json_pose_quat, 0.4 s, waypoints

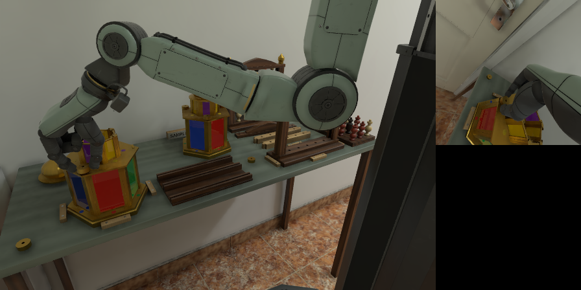R 551 45 155, 7 -19 -98, 93 37 0, 11, tips 19 34 149, 21 75 151, 8 52 85, -13 50 75. Base. Camera 201 469 423, 14 -89 -43, -99 -15 -1
{"arm": {"position": [0.551, 0.045, 0.155], "rotation": [0.085, 0.557, 0.824, -0.059], "gripper": 0.011, "thumb": [0.019, 0.034, 0.149], "index": [0.021, 0.075, 0.151], "middle": [0.008, 0.052, 0.085], "ring": [-0.013, 0.050, 0.075]}, "base": [0.000, 0.000, 0.000]}

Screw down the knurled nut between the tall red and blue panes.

{"arm": {"position": [0.551, 0.045, 0.156], "rotation": [0.090, 0.557, 0.823, -0.061], "gripper": 0.007, "thumb": [0.003, 0.038, 0.149], "index": [0.037, 0.071, 0.151]}}
